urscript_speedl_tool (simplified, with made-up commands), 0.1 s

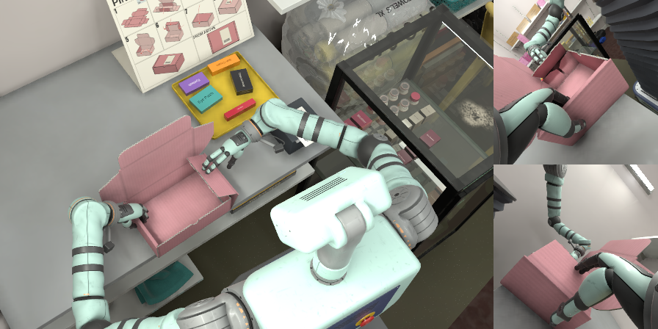R 22 1400 764, -47 81 -36, -65 -59 -47, 80, tips 12 -7 104, 17 84 106, 3 86 105. L -190 1454 616, 4 100 3, -80 5 -60, 4, tips 14 -35 103, 18 -52 104, 4 -52 105. Base. Camera 2340, 6 87 48, 100 -7 0

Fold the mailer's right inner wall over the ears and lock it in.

right: speedl(in_tool([-0.003, 0.056, 0.067, 0.09, 0.05, -0.06]), a=5)
right: rq_move(78)
right: set_thumb([0.005, 0.085, 0.009])
right: set_index([0.000, -0.055, 0.003])
right: set_middle([0.000, -0.032, 0.005])
left: speedl(in_tool([0.000, 0.000, 0.000, 0.00, 0.00, 0.00]), a=5)
left: rq_move(255)
left: set_thumb([0.000, 0.000, 0.000])
left: set_index([0.000, 0.000, 0.000])
left: set_middle([0.000, 0.000, 0.000])
set_base([0.000, 0.000, 0.00])
